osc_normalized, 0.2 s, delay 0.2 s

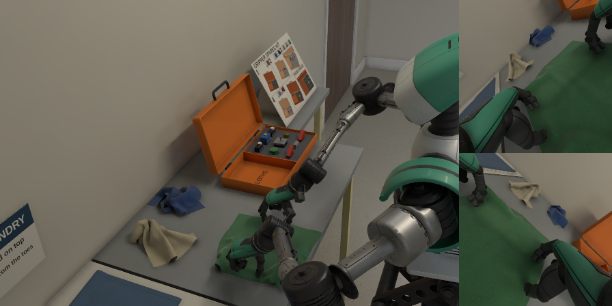R 476 -61 817, 0 0 -100, 99 13 0, 47, tips 15 16 124, 24 77 125, 7 78 125, -10 40 66, -22 39 60. L 479 161 816, 0 -1 -100, -99 13 0, 47, tips 15 -16 124, 24 -78 126, 6 -78 125, -10 -40 66, -21 -39 60. Base. Camera 9 1129 1838, 39 -76 -51, -90 -43 -6

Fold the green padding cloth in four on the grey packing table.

[-0.005, -0.001, -0.019, 0.000, 0.000, 0.000, 0.02, 0.000, 0.000, 0.000, 0.000, 0.000, 0.000, 0.000, 0.000, 0.000, 0.000, 0.000, 0.000, 0.000, 0.000, 0.000, 0.001, 0.000, -0.014, 0.000, 0.000, 0.000, 0.02, 0.000, 0.000, 0.000, 0.000, 0.000, 0.000, 0.000, 0.000, 0.000, 0.000, 0.000, 0.000, 0.000, 0.000, 0.000, 0.000, 0.000, 0.000]
